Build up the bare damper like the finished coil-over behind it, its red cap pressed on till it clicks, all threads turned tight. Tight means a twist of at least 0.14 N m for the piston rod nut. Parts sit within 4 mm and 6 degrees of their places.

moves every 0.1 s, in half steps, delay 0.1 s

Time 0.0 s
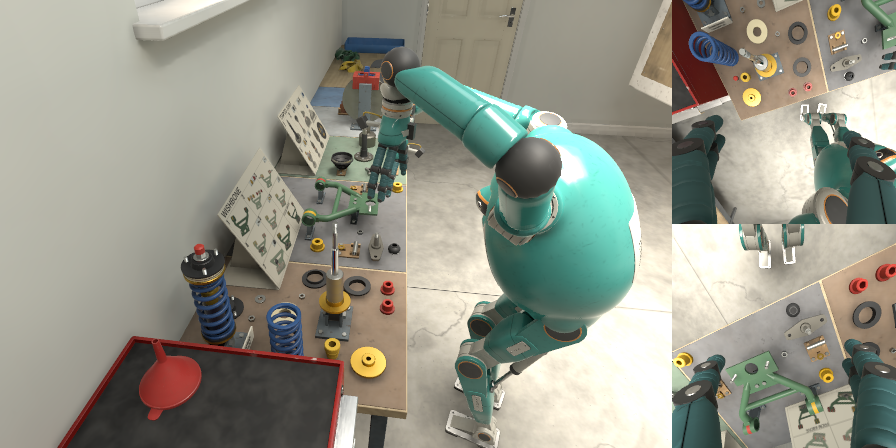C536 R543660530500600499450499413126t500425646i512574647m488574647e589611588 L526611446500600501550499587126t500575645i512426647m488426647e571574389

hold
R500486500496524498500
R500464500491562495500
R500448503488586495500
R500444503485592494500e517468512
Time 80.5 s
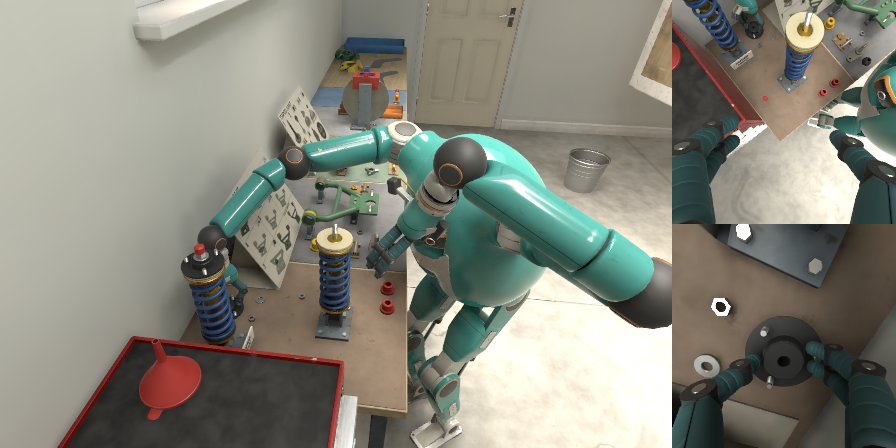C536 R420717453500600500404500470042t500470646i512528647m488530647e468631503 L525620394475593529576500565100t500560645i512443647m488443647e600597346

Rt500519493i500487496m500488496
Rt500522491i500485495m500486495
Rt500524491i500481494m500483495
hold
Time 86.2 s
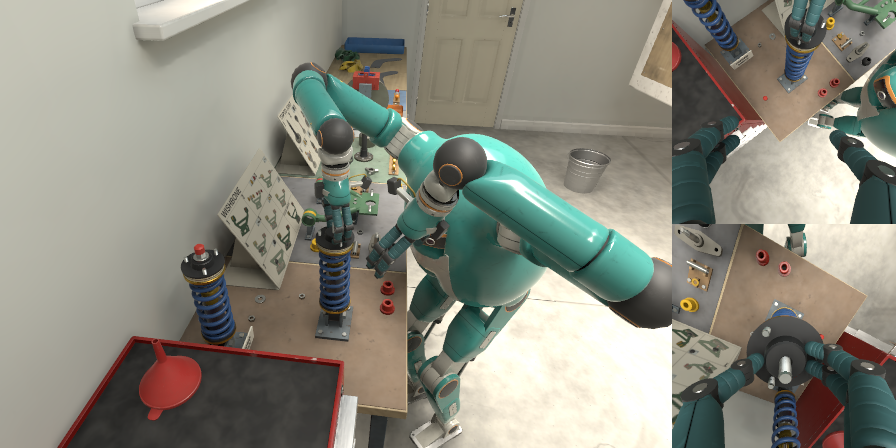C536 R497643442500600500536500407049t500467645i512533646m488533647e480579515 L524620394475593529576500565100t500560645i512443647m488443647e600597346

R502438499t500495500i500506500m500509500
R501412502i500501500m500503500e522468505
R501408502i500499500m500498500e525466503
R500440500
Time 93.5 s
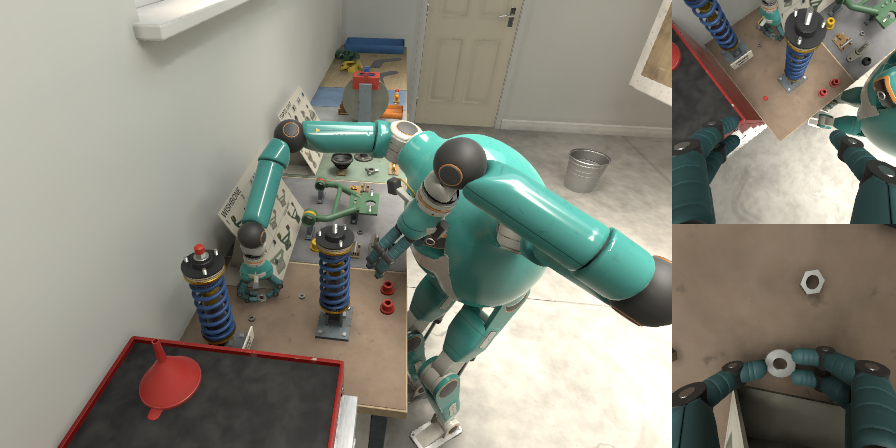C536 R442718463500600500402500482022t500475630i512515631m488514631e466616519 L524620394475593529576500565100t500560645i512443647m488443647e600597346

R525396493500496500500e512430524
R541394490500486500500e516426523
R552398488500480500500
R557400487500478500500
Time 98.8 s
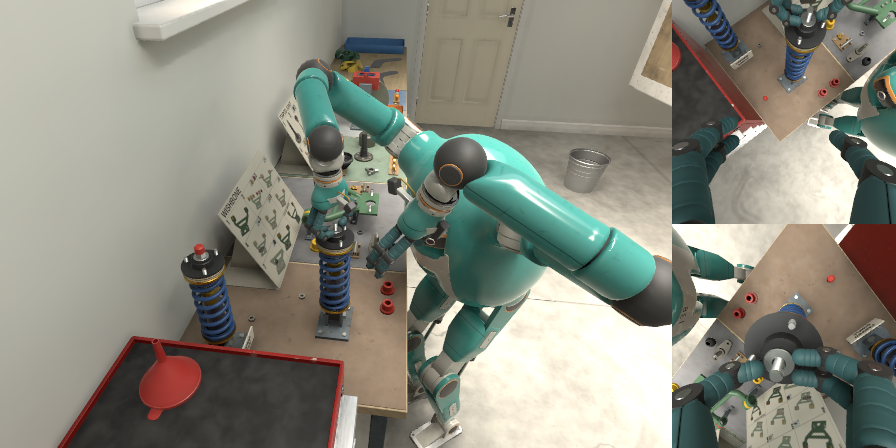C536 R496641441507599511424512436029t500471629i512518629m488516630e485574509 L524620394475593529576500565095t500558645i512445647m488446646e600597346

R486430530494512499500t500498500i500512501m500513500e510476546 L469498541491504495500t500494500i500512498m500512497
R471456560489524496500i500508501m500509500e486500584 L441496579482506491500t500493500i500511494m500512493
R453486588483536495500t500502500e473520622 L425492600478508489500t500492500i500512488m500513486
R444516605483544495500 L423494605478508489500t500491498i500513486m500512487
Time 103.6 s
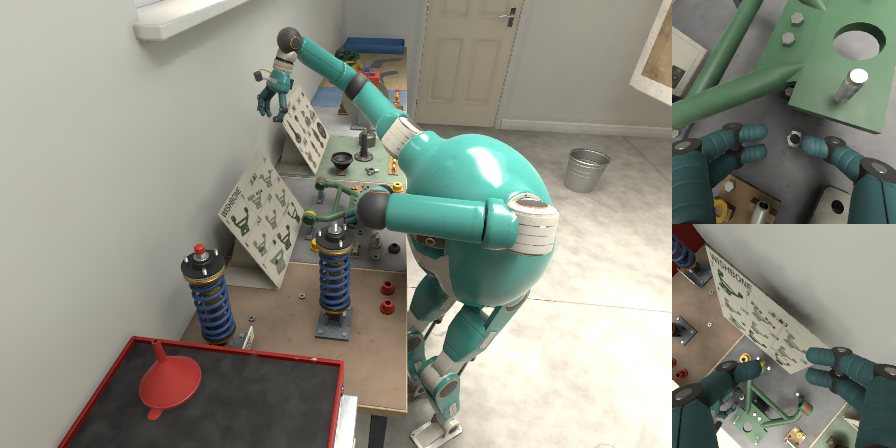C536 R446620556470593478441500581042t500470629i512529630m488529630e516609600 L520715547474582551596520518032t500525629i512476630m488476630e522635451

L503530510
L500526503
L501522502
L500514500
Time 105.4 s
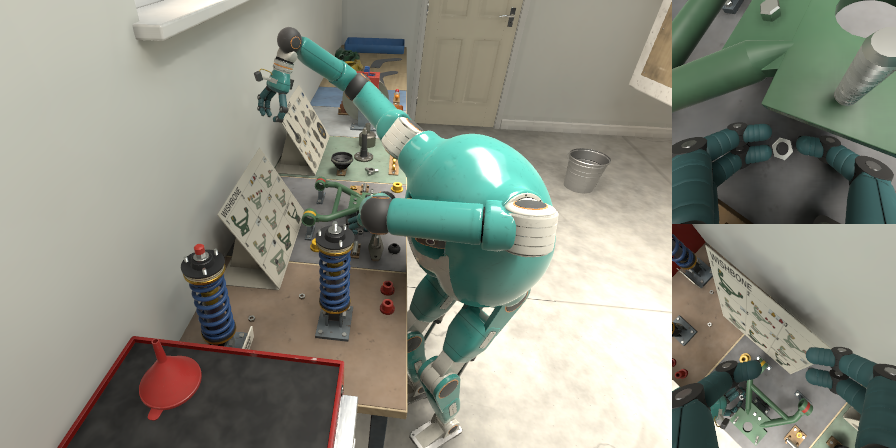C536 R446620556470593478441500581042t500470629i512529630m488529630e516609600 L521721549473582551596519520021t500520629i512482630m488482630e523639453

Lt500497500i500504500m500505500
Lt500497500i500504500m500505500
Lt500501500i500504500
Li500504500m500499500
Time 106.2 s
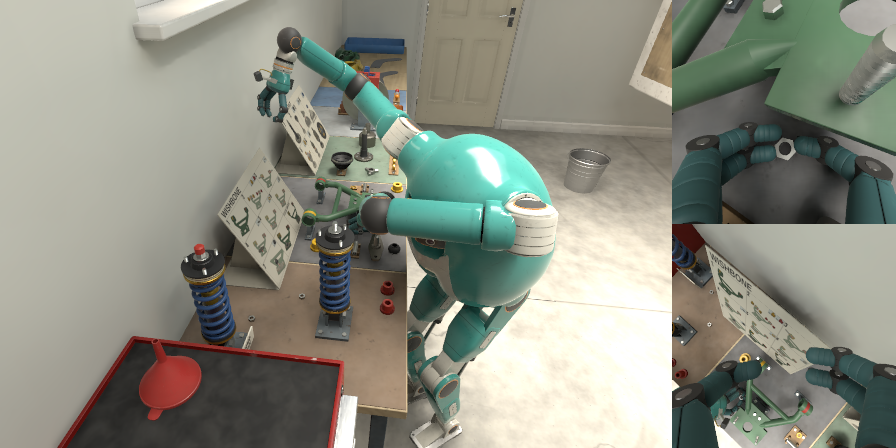C536 R446620556470593478441500581042t500470629i512529630m488529630e516609600 L520721549473582550596520520013t500518629i512491630m488485630e523639453

Li500504501
Lt500497500i500500499m500501500
Lt500496499i500500498m500502499
hold
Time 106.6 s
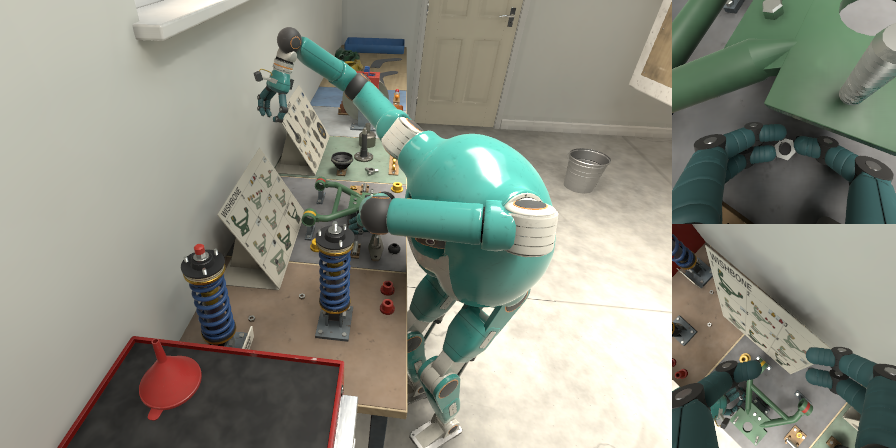C536 R446620556470593478441500581042t500470629i512529630m488529630e516609600 L520721549473582550596520520011t500517629i512494630m488485630e523639453

Lt500496499i500501499m500504499
Lt500497499i500501500
Lm500503499
hold
Lt500497499i500501500m500504499
L499492498
L496474495500504500500e493474495
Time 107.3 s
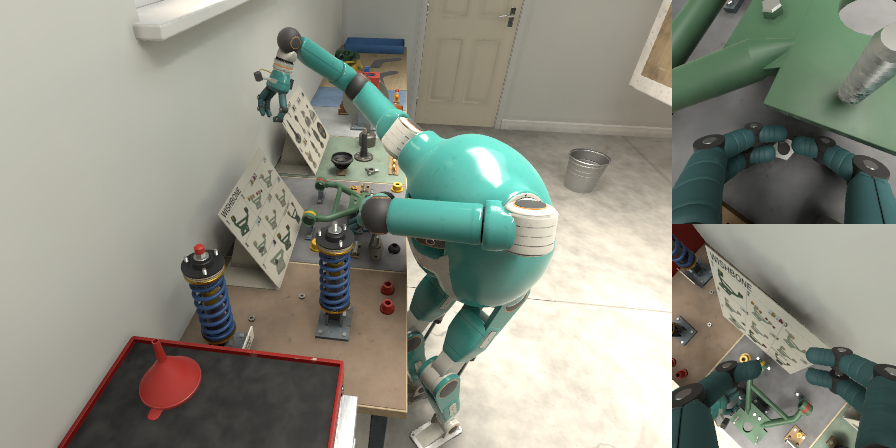C536 R446620556470593478441500581042t500470629i512529630m488529630e516609600 L520721549473582550596520520009t500516629i512495629m488485630e523639453

L495452494500506500500
L494434489500506500500t500498500i500499501
L497424490500506500500
L496418493t500498499
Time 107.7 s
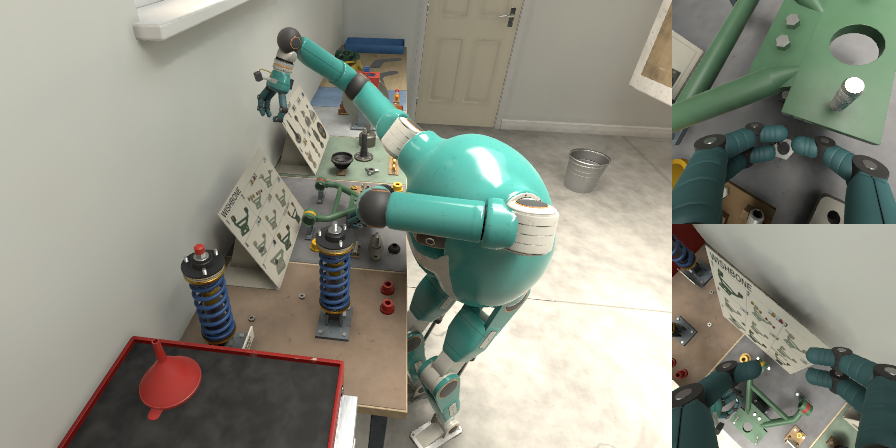C536 R446620556470593478441500581042t500470629i512529630m488529630e516609600 L519710547474582551597520516009t500516630i512495630m488485631e520629449

L481422495500494500500
L451432494502482499500
L423440488502470499500
L404444483500462500500
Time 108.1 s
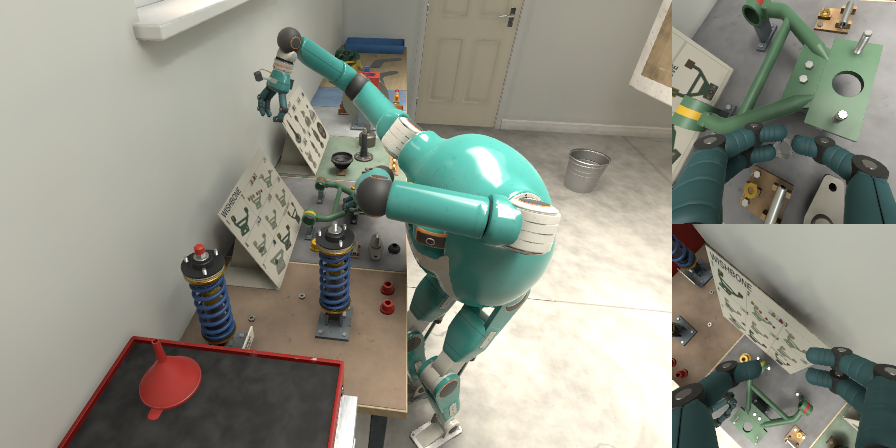C536 R446620556470593478441500581042t500470629i512529630m488529630e516609600 L512694545471582549595520524009t500516630i512494630m488485631e519620445

L405438472500458500500e501462492
L424428454500458500500
L448418437501454502500
L475416425501448502500
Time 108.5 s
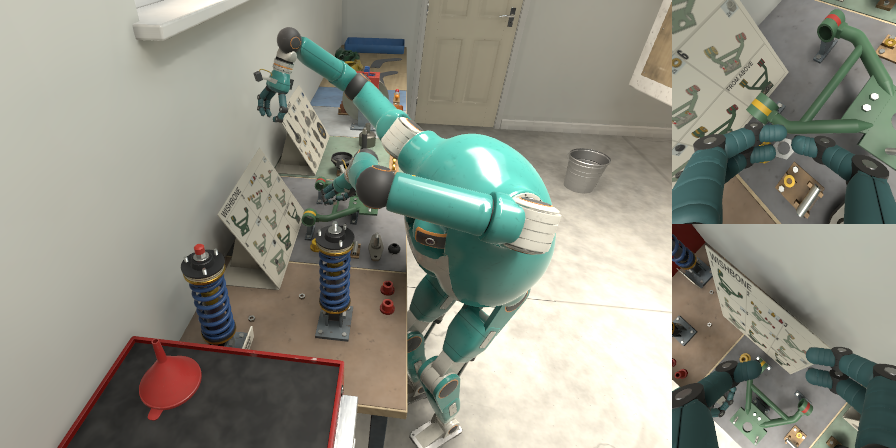C536 R446620556470593478441500581042t500470629i512529630m488529630e516609600 L493680537457582538583520552009t500516630i512494630m488485631e519610441

L494414420500446500500
L508416416500450500500
L516418412500454500500
L519422410500454500500i500501500
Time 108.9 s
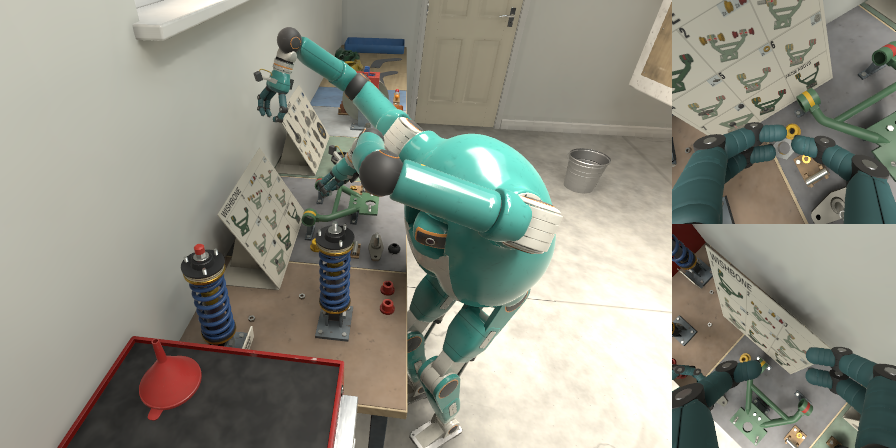C536 R446620556470593478441500581042t500470629i512529630m488529630e516609600 L492661518446582520558519579009t500516630i512494630m488485631e521597432

L521426405500452500500t500497498
L521430403499452498500t500496498i500502499m500505498
L519438400499454498500
L518446392499456498500
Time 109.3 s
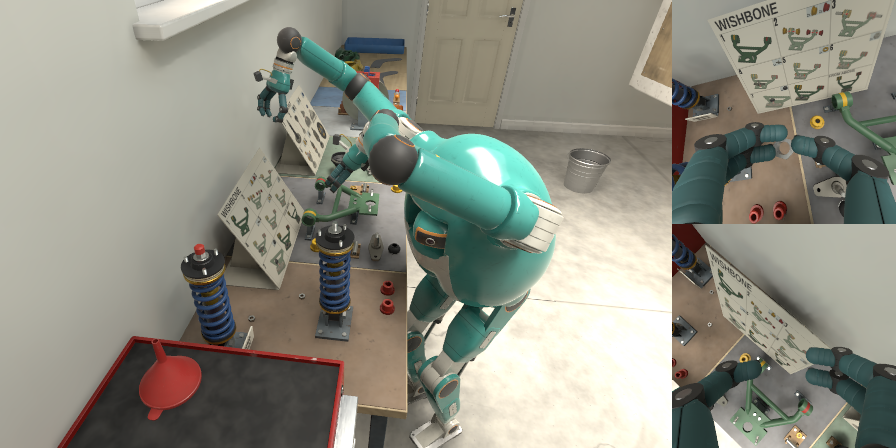C536 R446620556470593478441500581042t500470629i512529630m488529630e516609600 L496645497442582500527519595008t500516630i512496630m488485631e526585421

L517454388497460500500e528460436
L517462385497460500500
L519472384499460498500
L518478382500458500500
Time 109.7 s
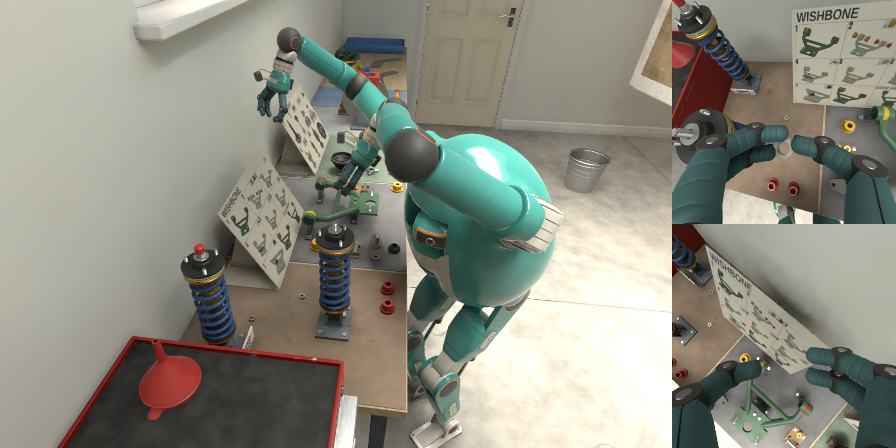C536 R446620556470593478441500581042t500470629i512529630m488529630e516609600 L500636472445582482497519598008t500516630i512496629m488485631e532579406

L516480381500458500500e539480427
L515480382499458498500e555466432
L513484409499466498500e548472448
L506494457e521490475
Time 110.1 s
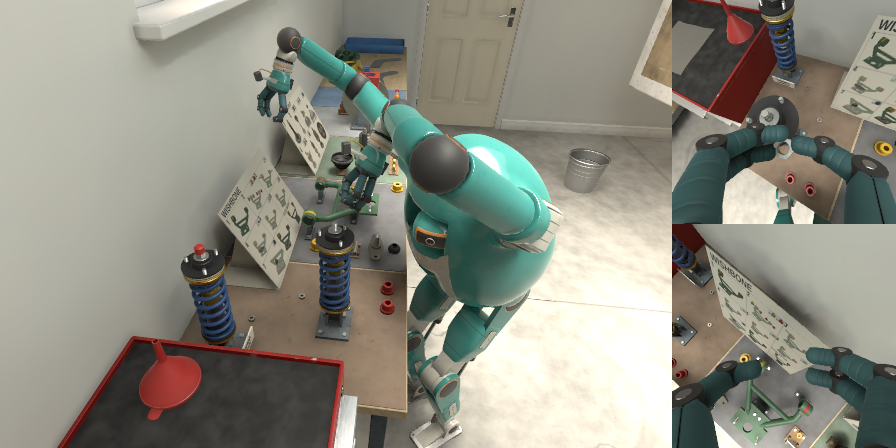C536 R446620556470593478441500581042t500470629i512529630m488529630e516610600 L503631447453582467468519593008t500515630i512496629m488485631e542573391

L501498492i500499500
Lt500498499i500499501m500504499
hold
hold
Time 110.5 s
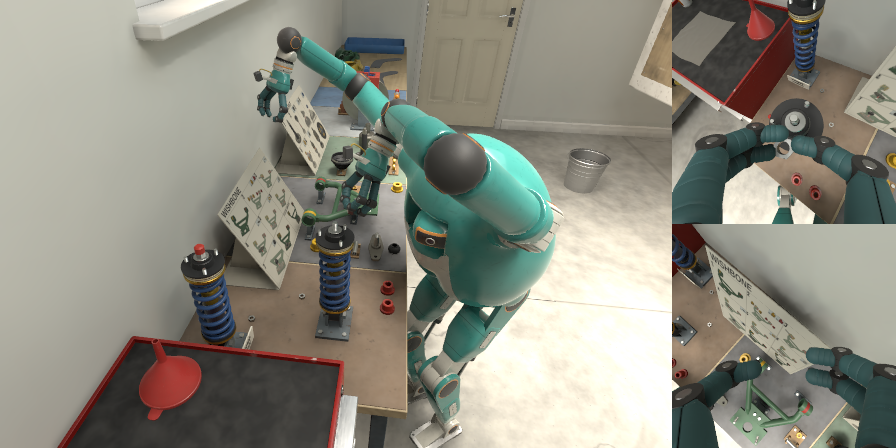C536 R446620556470593478441500581042t500470629i512529630m488529630e516609600 L504631444454582465464519591008t500516630i512496630m488485631e542573391

L462500492
L432502486
L447510489
L482516497500500500500
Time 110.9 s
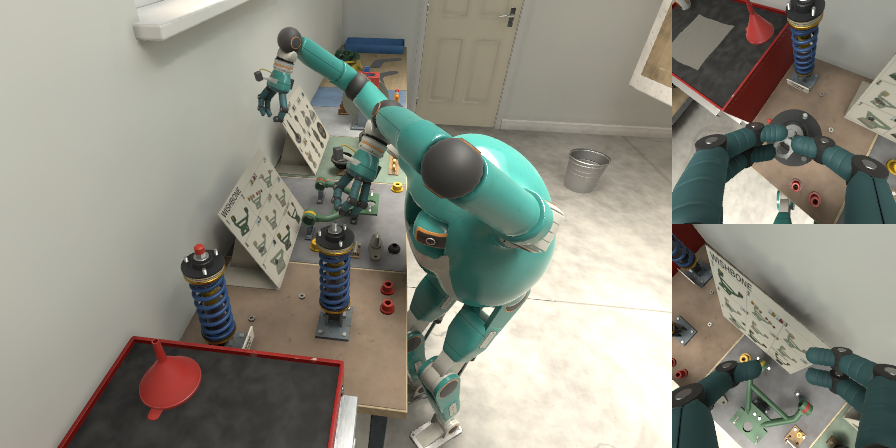C536 R446620556470593478441500581042t500470629i512529630m488529630e516609600 L495631442455582465464520591008t500516630i512495630m488485631e540576390

L500518500
L503518500
L500520500
L500520500
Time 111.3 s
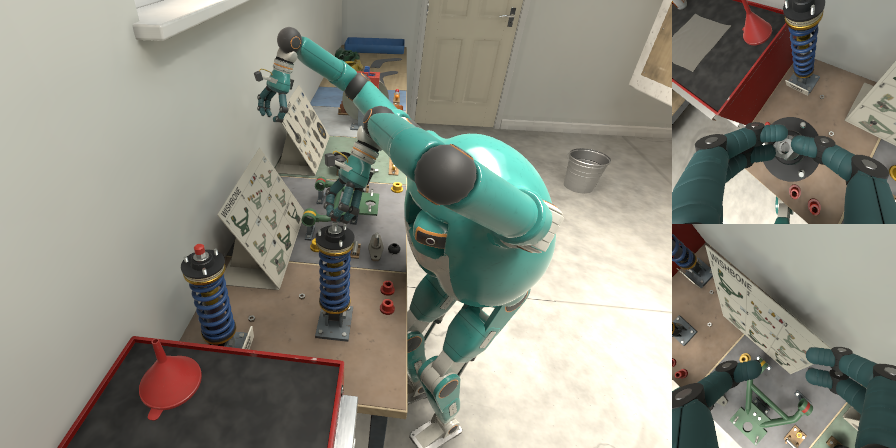C536 R446620556470593478441500581042t500470629i512529630m488529630e516609600 L494635442455582465464520591008t500516630i512495630m488485631e539578390

L500518500
L501518502
L500520500
L500518500
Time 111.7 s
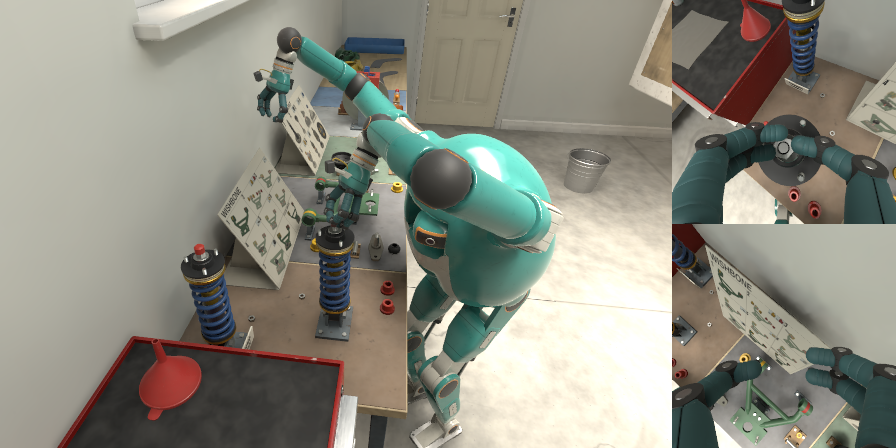C536 R446620556470593478441500581042t500470629i512529630m488529630e516609600 L494639442454582465464520591008t500516630i512495630m488485631e537580390

L500510500
L500506500
Lm500505498
Lm500506497
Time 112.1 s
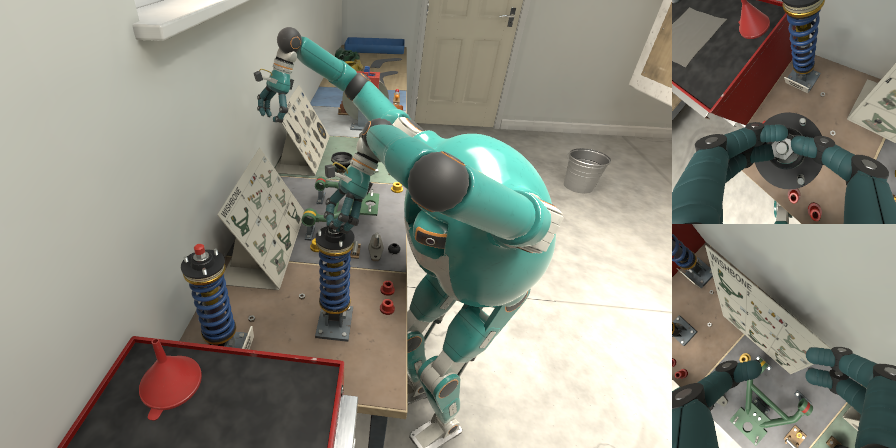C536 R446620556470593478441500581042t500470629i512529630m488529630e516609600 L494641442455582465464519591009t500516629i512495630m488484631e537580390

Lm500504498
Lt500499500m500502500
L500500500t500501500i500499500m500499500
Lt500502500i500497500m500498500
L500500500t500504500i500496500m500496500
Lt500505500i500495500m500495500
L500498500503496500500t500509501i500484501m500491500
L501500502516476492500t500505500m500495499
L501500502530454486500m500498499e498508494
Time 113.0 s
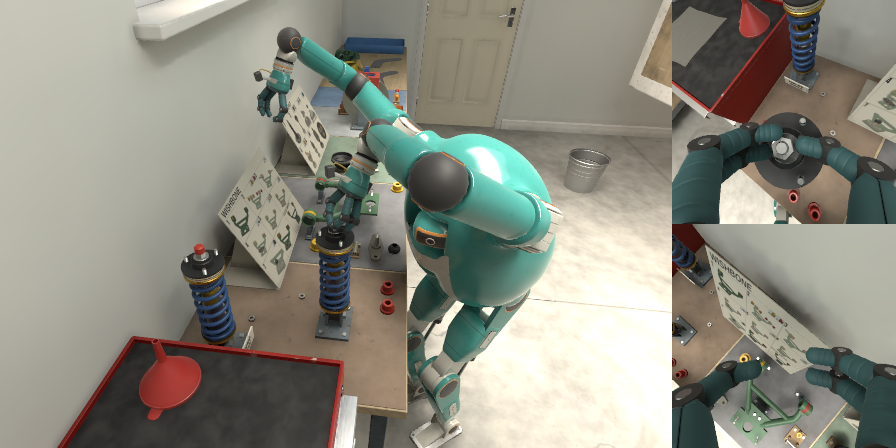C536 R446620556470593478441500581042t500470629i512529630m488529630e516609600 L494641442456583465461518591025t500523630i512485631m488477631e537581389

L501502502536444481500
L500502500537442482500
L500502500537442482500
L502502499537442482500
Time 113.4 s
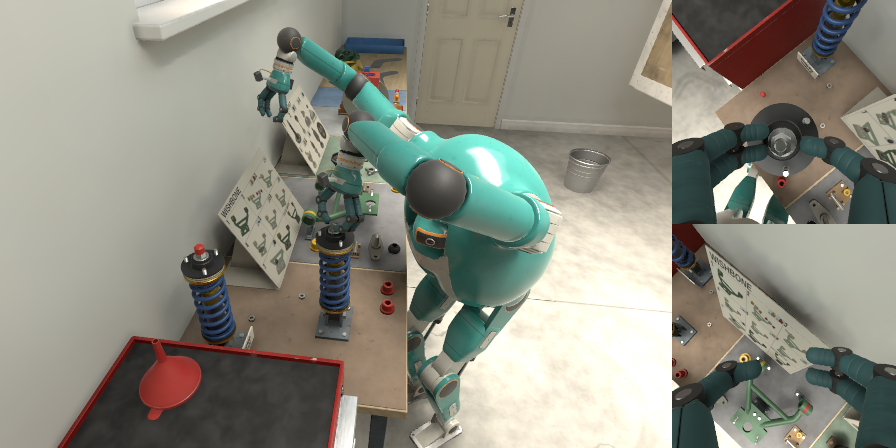C536 R446620556470593478441500581042t500470629i512529630m488529630e516610600 L495641442481595476428503570030t500524629i512477631m488477631e536585386

L502504499537444482500
L502504499536440484500
L502502499524424491500e512502480
L503502500510406497500
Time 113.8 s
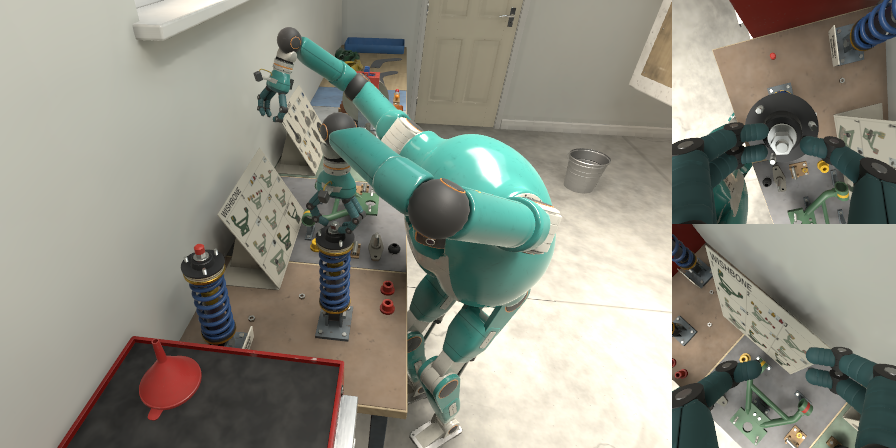C536 R446620556470593478441500581042t500470629i512529630m488529630e516609600 L496642443499600498405500530030t500524629i512477631m488477631e537588380

L501500502503396500500
L501502502500392500500
L500500500500392500500e514468511
L500500500500392500500
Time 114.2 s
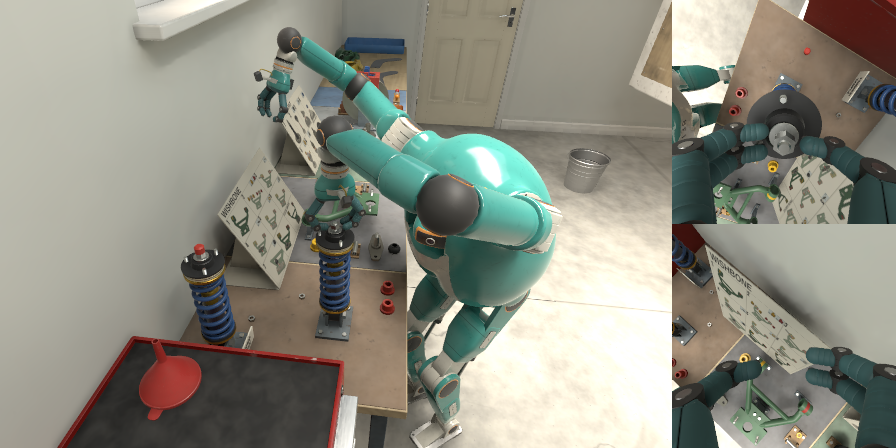C536 R446620556470593478441500581042t500470629i512529630m488529630e516609600 L496642443500600500411500455030t500524629i512477631m488477631e540583381

L500500500500392500500
L498500501500392500500
L500500500500392500500
L500500500500400500500
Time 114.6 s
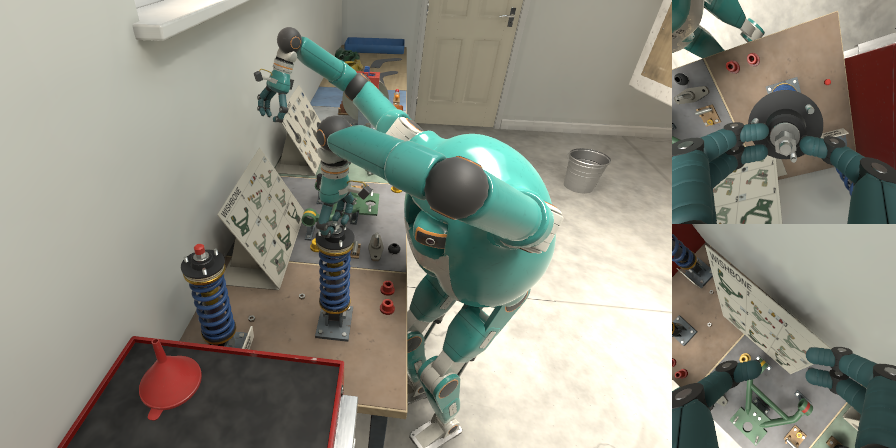C536 R446620556470593478441500581042t500470629i512529630m488529630e516609600 L496642443500600500471500404030t500524629i512477631m488477631e543577384

L500500500500438500500
L500500500500478500500
L500500500500496500500
hold
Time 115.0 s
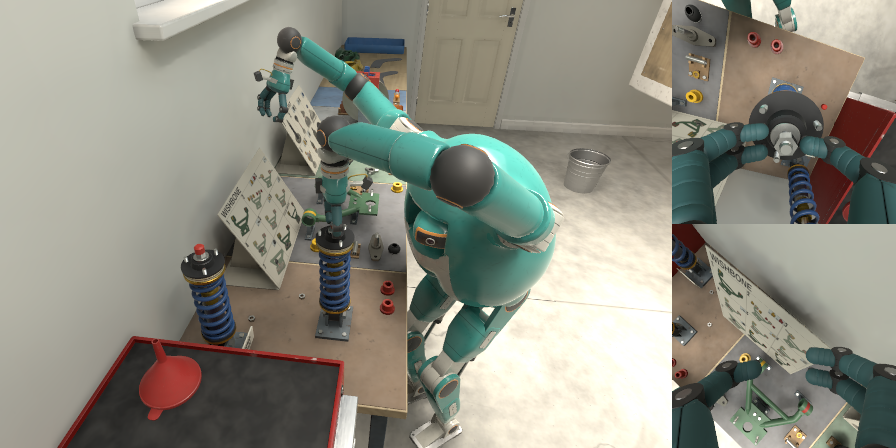C536 R446620556470593478441500581042t500470629i512529630m488529630e516609600 L496643443500600500509500400030t500524629i512477631m488477631e544575385

L500500500
L497500497
L496500495
hold
L499500498
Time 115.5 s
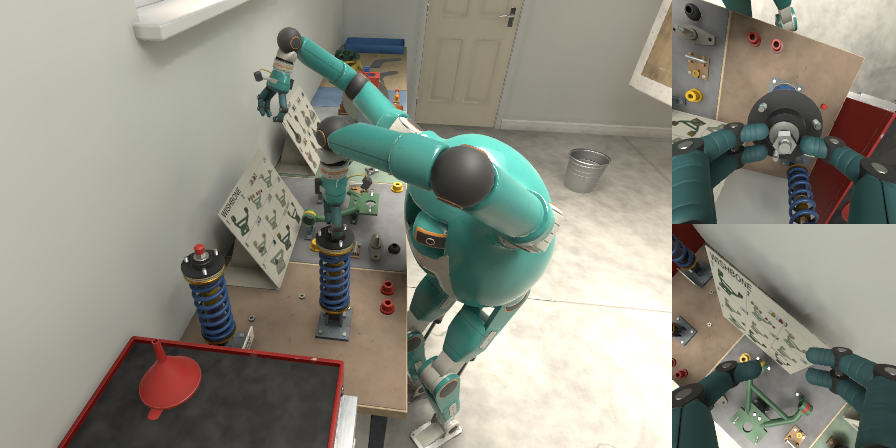C536 R446620556470593478441500581042t500470629i512529630m488529630e516609600 L496642442500600500509500400030t500524629i512477631m488477631e544575385

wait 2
Lt500494500i500506499m500505500
L500502500
Li500505500m500505500
Lt500497500i500505500m500505500
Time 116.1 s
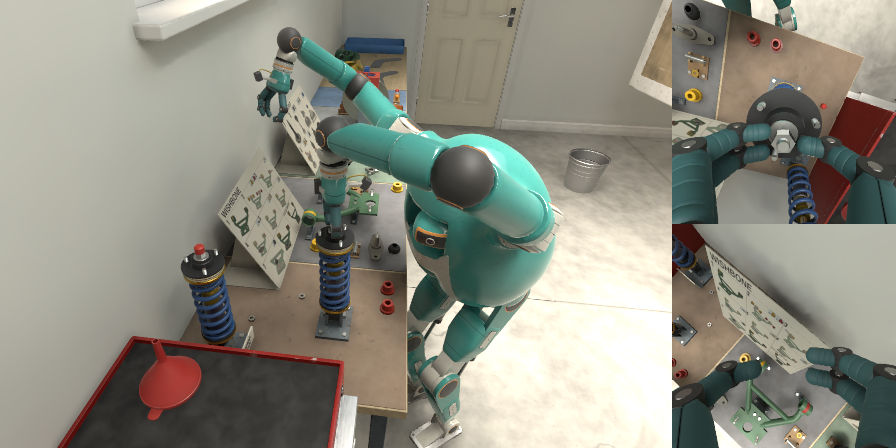C536 R446620556470593478441500581042t500470629i512529630m488529630e516609600 L495643442500600500509500400021t500519629i512482630m488481631e544576385

Li500505500m500505500
Lt500498500i500505500m500505500
Lt500500501i500501500m500505500
Lt500501500m500500499
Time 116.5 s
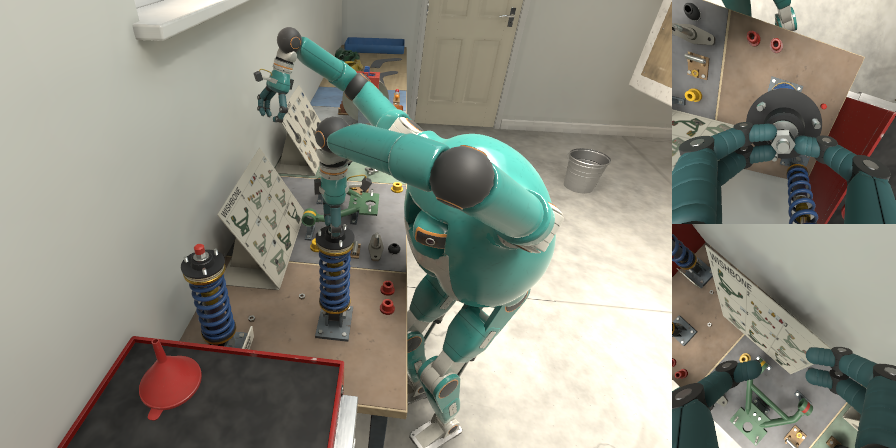C536 R446620556470593478441500581042t500470629i512529630m488529630e516609600 L495643442500600500509500400015t500517630i512486631m488486631e544576385

Lt500494496i500506497m500504497
Lt500487491i500512493m500509494
Lt500483489i500515491m500513493
Lm500510495
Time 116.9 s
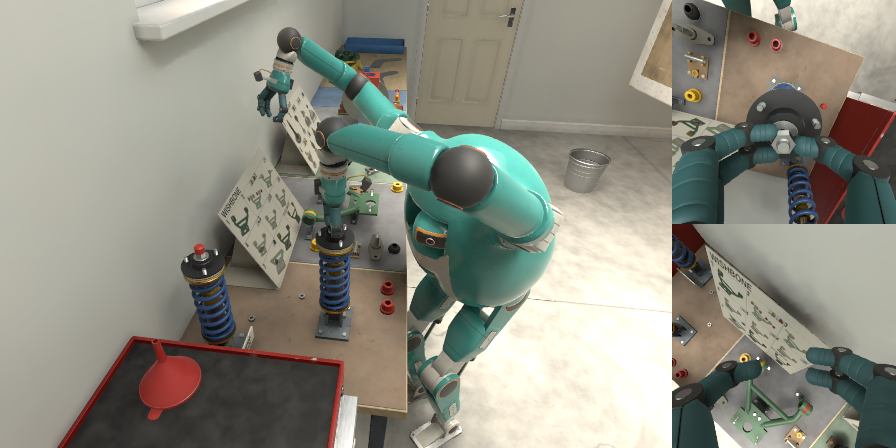C536 R446620556470593478441500581042t500470629i512529630m488529630e516609600 L495643442500600500509500400009t500515628i512487630m488491628e544576385

L500498500500524500500t500487493i500514493m500507497
L501498502500570500500t500488494m500505499
L503498500500600500500t500487492i500516492e490520490
L503500500500610500500t500486491i500517491m500504498
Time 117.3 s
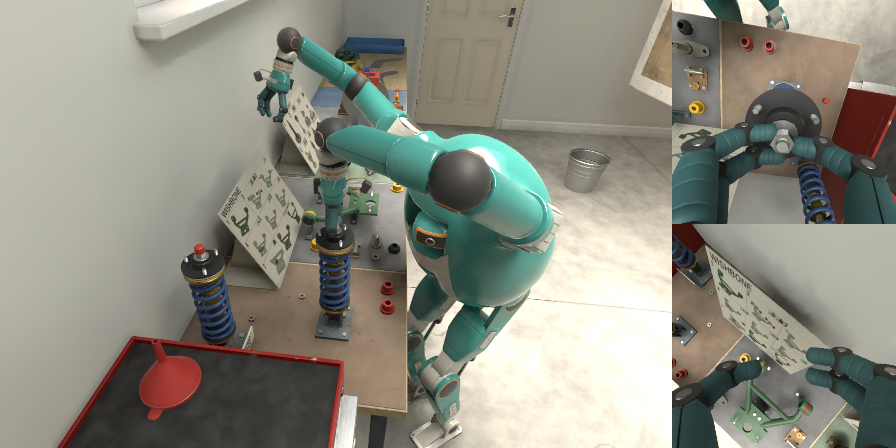C536 R446620556470593478441500581042t500470629i512529630m488529630e516609600 L495643442500600501475501403006t500514628i512486630m488495627e542579383

L502500499500612500500t500485492i500518491m500506498
L503500497498614501500t500487492i500516492m500505498
L502500496498614501500t500488494i500516493m500503499
L503502495500614500500t500490494i500515493m500501499
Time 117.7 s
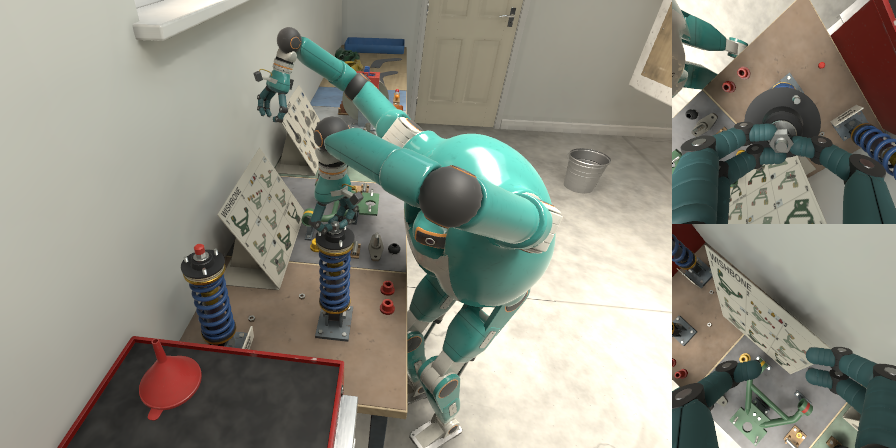C536 R446620556470593478441500581042t500470629i512529630m488529630e516609600 L495643443500600500412500453005t500513629i512485631m488495628e539585381

L502502493500612500500t500491495i500514494m500501500e492522491
L501502492500612500500t500492495i500513494m500500501
L500502490500612500500t500493496
L498502488500614500500t500494496i500512494m500499500
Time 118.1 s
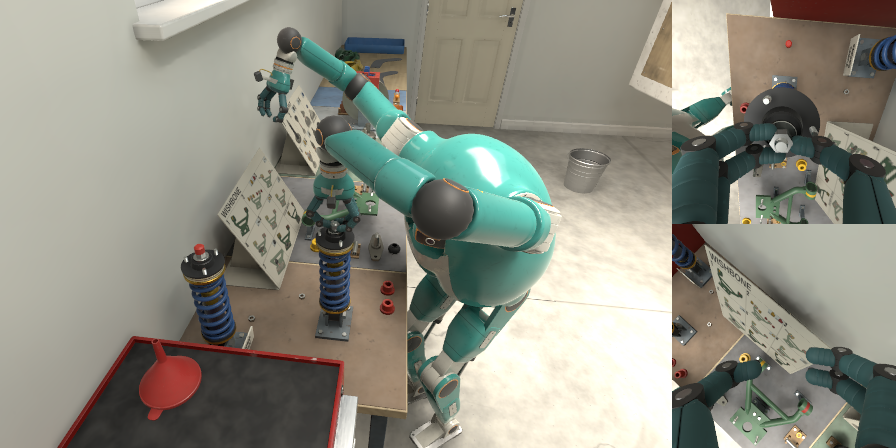C536 R446620557470593478441500581042t500470629i512529630m488529630e516610600 L496643444500600500406500534006t500513629i512485632m488494629e537590380

L496504488500612500500
L494504489500612500500t500494496e492524494
L493502488500612500500i500512494e495522491
L491502489500612500500t500492495i500513493e492524494
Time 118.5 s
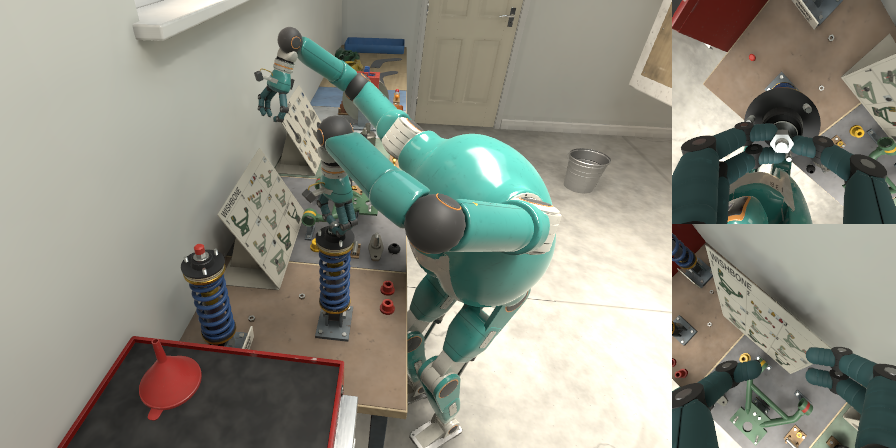C536 R446620556470593478441500581042t500470629i512529630m488529630e516610600 L497643443500600500462500593007t500514629i512486631m488494628e535595379

L490502490500612500500t500491495i500513493m500500501e492528496
L489502493502612499500t500490495e493524495
L488502495502612499500e497506500
L489502496502612499500m500499500e498502501
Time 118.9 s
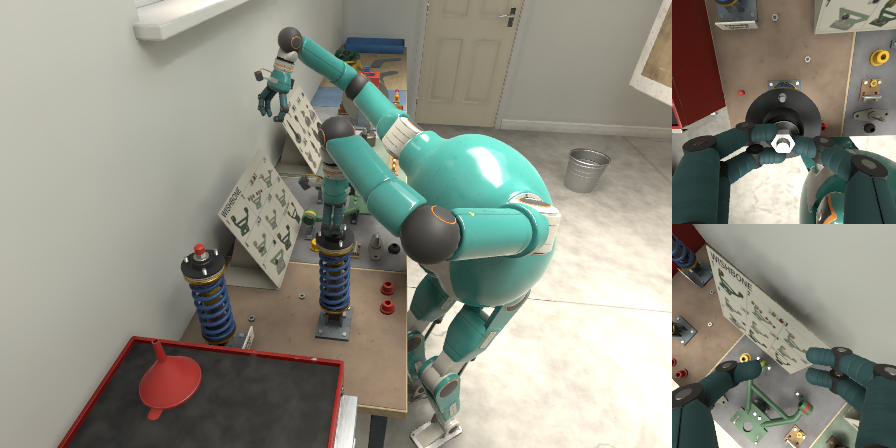C536 R446620556470593478441500581042t500470629i512529630m488529630e516609600 L497643442500600500544500590007t500515629i512487631m488495628e533599378

L487502497500612500500t500491495e497508500
L489502499500612500500i500511495m500498501e500500500
R497502500500500500500 L490502500502612499500i500512494e498502501
L491502502502612499500e500500500
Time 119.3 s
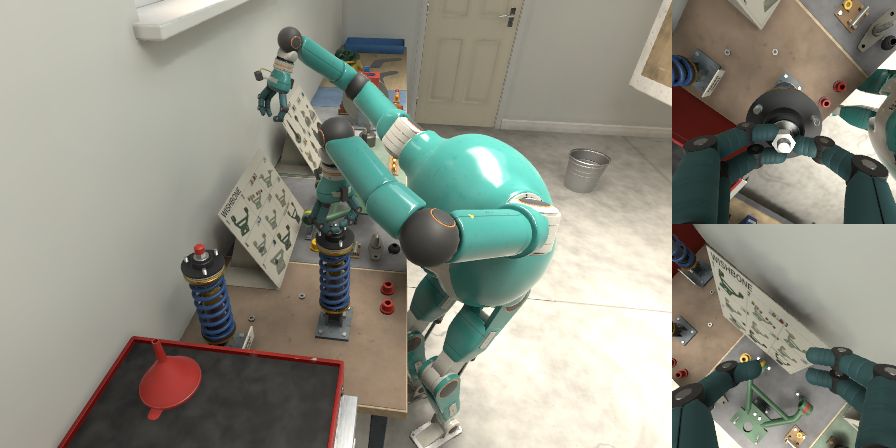C536 R446620556470593478441500581042t500470629i512529630m488529630e516609600 L497643442500600500596500528007t500515629i512487631m488496628e533599378

L493502504500588500500e503488503
R498502501 L494502502500544500500
hold
hold
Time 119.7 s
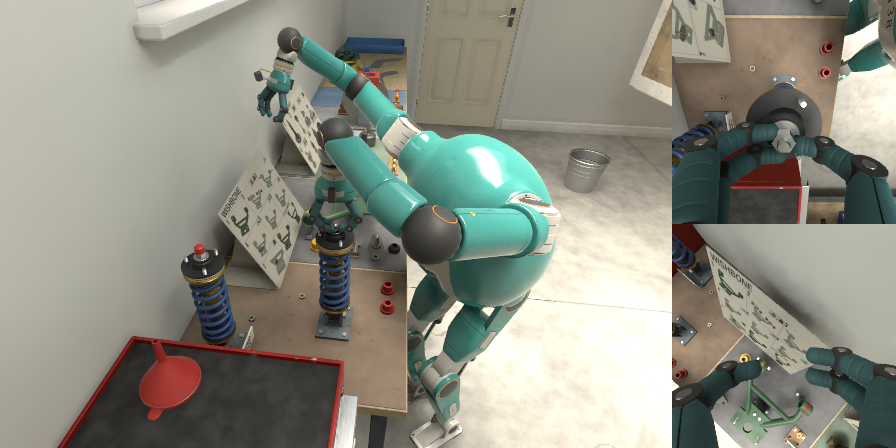C536 R446620556470593478441500581042t500470629i512529630m488529630e516610600 L496643442500600500598500478007t500515629i512487631m488495628e534598378

hold
Lt500495498i500506498m500499501
L495500504t500501500i500501500m500499500
Lt500502500i500499500m500498500
Lt500502499i500497499m500497500
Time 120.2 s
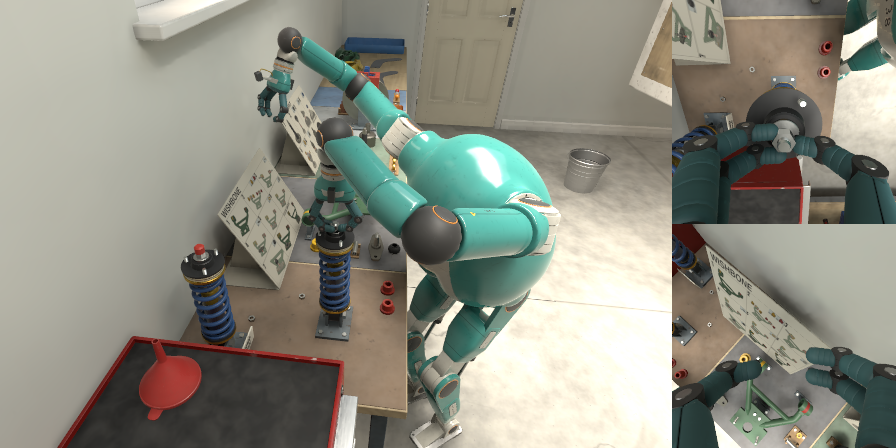C536 R446620556470593478441500581042t500470629i512529630m488529630e516610600 L496643442500600500598500478009t500517630i512487632m488496628e534598378

Lt500503499i500496499m500495500
L498500504500492500500t500506500i500492499m500486501
L500500503500450500500t500507501i500494500m500483502
L501500502500406500500m500487502
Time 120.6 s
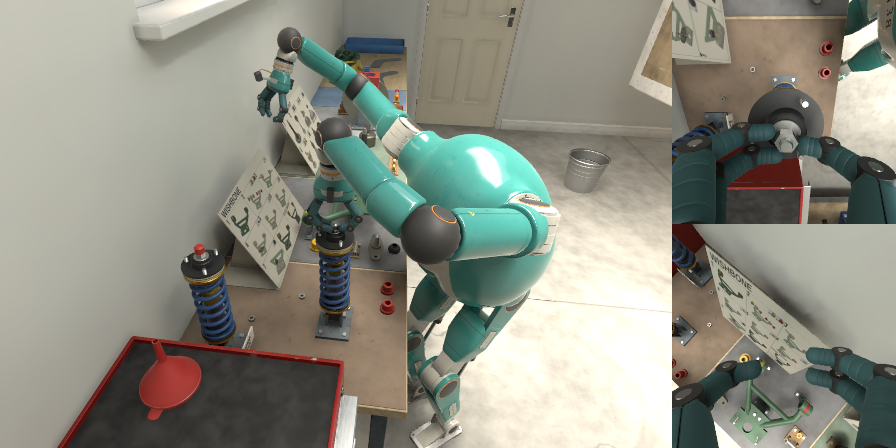C536 R446620556470593478441500581042t500470629i512529630m488529630e516610600 L496643442500600501599500485021t500522629i512481631m488487628e534597378

L500500500498386501500t500501500i500499500m500495502e513470503
L500500500500382500500t500497499
L500498500500382500500
L500500500500380500500t500498500
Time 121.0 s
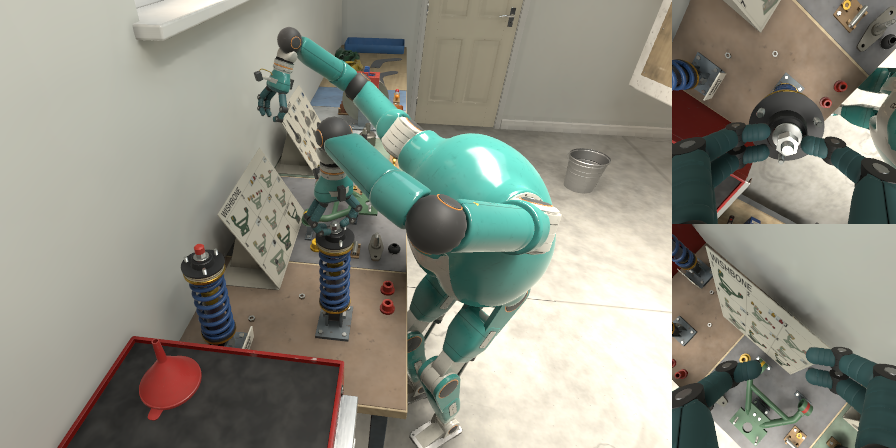C536 R446620556470593478441500581042t500470629i512529630m488529630e516609600 L496643442500600500577500564028t500523629i512479631m488478631e536592379

L498498501500380500500e512470508
L500500500500382500500
L500500500500382500500
L500498500500380500500e515468509
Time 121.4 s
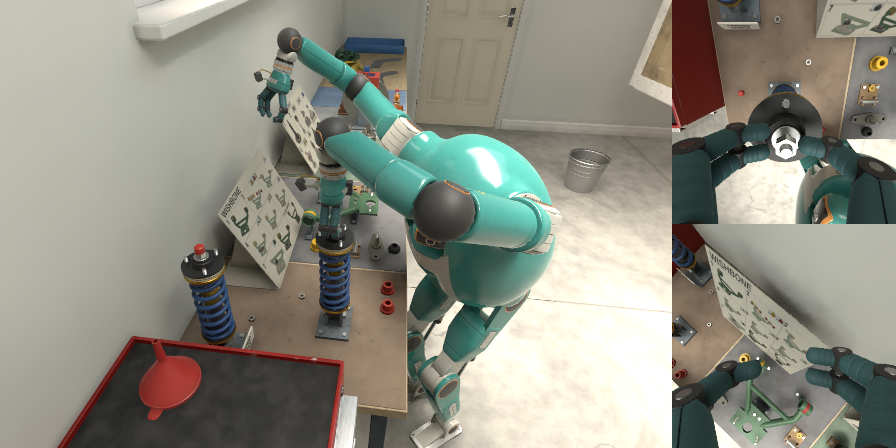C536 R446620556470593478441500581042t500470629i512529630m488529630e516610600 L496643442500600500499500600027t500522630i512479631m488479631e539586380

L500500500500380500500
L500500500498382501500
L500502500500382500500e514470514
L498498501500380500500
